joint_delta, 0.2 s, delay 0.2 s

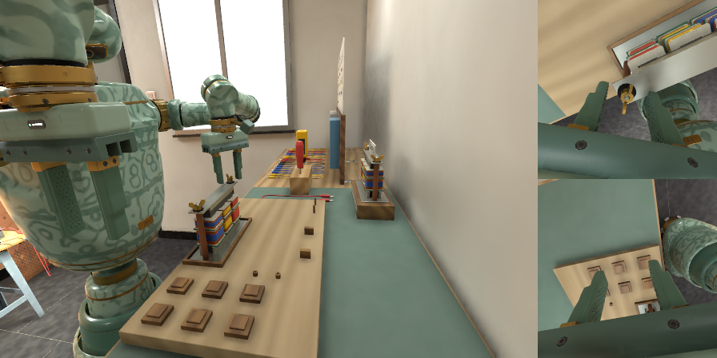R joints 136 71 -112 112 148 -121 -8, 421 -365 236, 0 0 -100, -100 0 0, 49. L joints 96 23 -79 114 136 -125 -85, 400 53 163, 0 0 -100, -63 -77 0, 44. Torso joints 297. Base. Camera 665 -562 348, -24 93 -29, 97 23 -7

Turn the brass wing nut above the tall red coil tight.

R501500500500501499500500 L587511408499479631936500 B500500500
